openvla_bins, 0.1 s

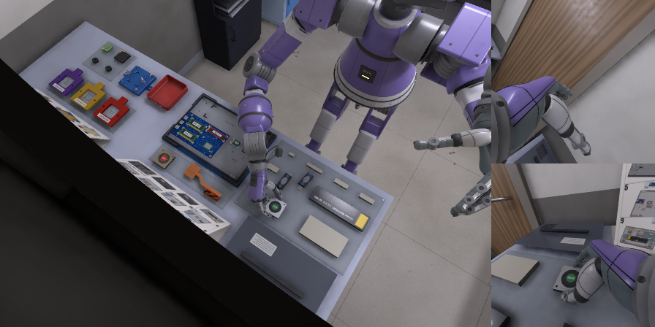R 94 141 1124, 56 64 52, -53 76 -37, 35, tips 15 12 124, 15 81 125, 7 43 71, -10 40 63. L 318 19 553, -91 41 10, -34 -86 38, 96, tips 15 12 123, 21 -106 124, 4 -106 125, -13 -107 122. Base. Camera 1089, -3 -44 -90

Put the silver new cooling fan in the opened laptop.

128 128 128 128 128 128 53 128 128 128 128 128 128 128 128 128 128 128 128 128 128 128 128 128 128 255 128 128 128 128 128 128 128 128 128 128 128 128 128 128 128
